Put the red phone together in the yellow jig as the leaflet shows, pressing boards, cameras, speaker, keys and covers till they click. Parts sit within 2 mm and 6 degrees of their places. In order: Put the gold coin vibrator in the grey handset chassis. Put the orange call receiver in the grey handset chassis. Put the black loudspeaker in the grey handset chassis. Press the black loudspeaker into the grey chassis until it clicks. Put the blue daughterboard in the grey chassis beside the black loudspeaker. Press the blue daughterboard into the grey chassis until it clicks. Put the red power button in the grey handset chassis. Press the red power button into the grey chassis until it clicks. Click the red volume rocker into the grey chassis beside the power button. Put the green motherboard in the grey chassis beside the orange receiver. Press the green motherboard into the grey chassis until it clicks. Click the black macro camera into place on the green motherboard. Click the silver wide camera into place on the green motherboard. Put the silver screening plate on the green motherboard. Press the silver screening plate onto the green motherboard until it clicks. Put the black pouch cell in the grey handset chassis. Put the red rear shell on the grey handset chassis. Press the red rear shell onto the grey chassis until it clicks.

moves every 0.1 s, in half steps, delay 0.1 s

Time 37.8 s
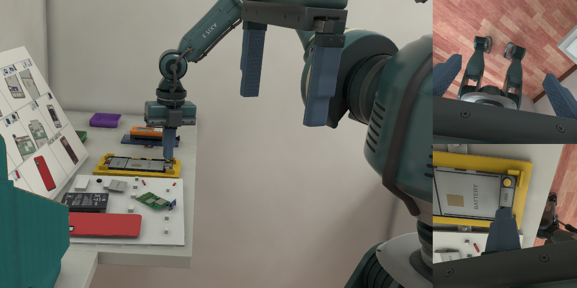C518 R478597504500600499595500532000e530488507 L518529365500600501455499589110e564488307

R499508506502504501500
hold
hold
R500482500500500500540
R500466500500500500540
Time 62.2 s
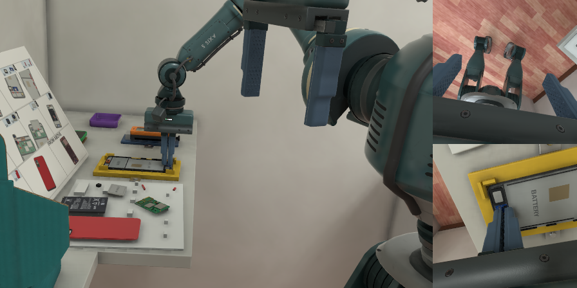C518 R478602507500600500400500496002e531495513 L518529364500600501455499589110e564488307

hold
hold
hold
hold
hold
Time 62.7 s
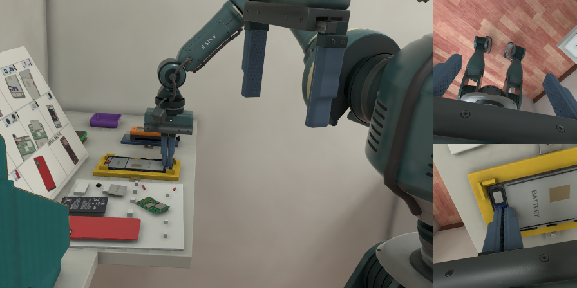C518 R478602507500600500400500496002e531495513 L518529364500600501454499589110e564488307

R500502500
R500486500
R500484500
R502488501
hold
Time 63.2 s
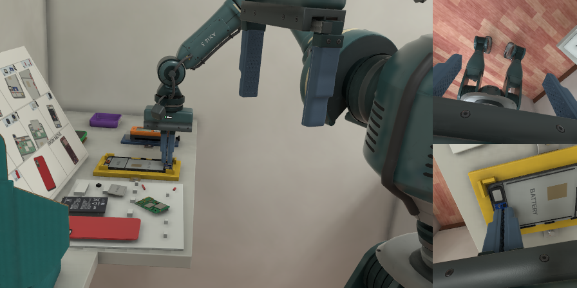C518 R478600507500600499400500496002e532494512 L517529365500600501454499589110e564488307

hold
R501486487500514500517
R505472474500530500500
R506476461500552500500e493462466
R508488456500572500500e480460456
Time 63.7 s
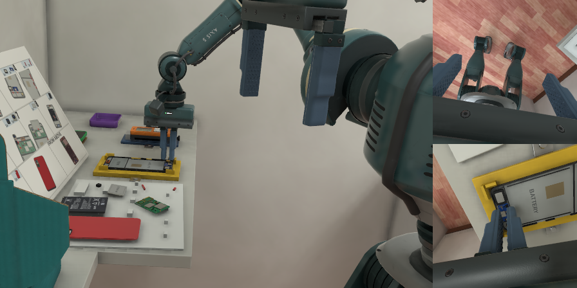C518 R478597504500600499400500506012e533491511 L518529365500600501454499589110e564488307

R506496455500582500500
R506498457500584500500
R507500457500586500500
R507500457499586502500e483478464
R507502459499584502500e493492486
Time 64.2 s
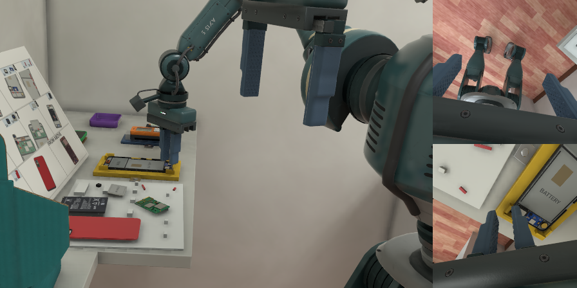C518 R481595492501600500430501572019e526481498 L518529365500600501454499589110e564488307

R507504457498584499500e497500497
R507506457498584499500e494504499
R508512456500582500500e489506500
R506522466500566500500e481510498
R505530478500546500500e476516496
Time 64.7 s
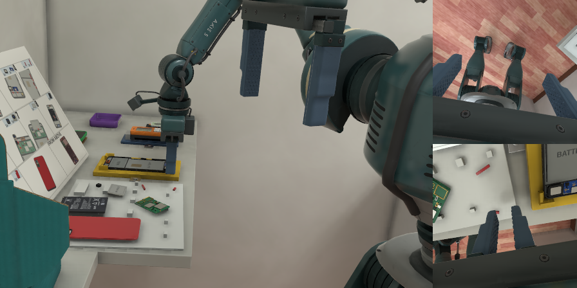C518 R483597481500600500500500600019e524481495 L518529365500600501455499589110e564488307

R502522490500524500500e483510499
hold
hold
R500500500
R500502500
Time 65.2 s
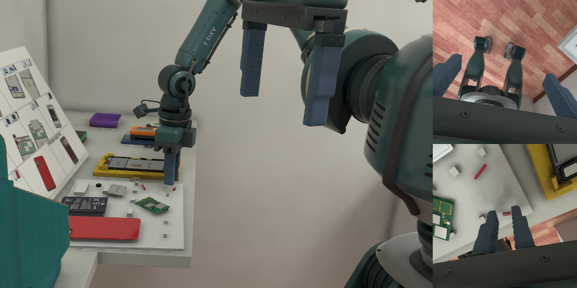C518 R483601478500600500521500598019e520483495 L518529365500600501455499589110e564488307

R500512500500502500500
R501520503
R501520503
R499514502
R500506500
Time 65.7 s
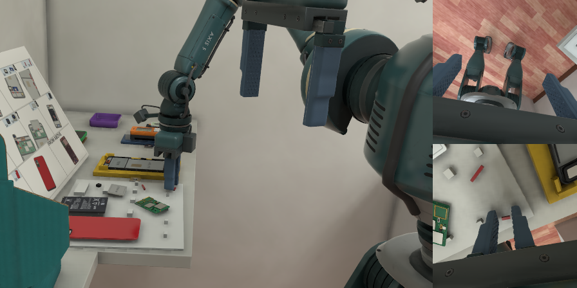C518 R484604478500600500522500597019e518484494 L517529365500600501454499589110e564488307

R500502500
hold
hold
R500500500500502500490
hold
hold
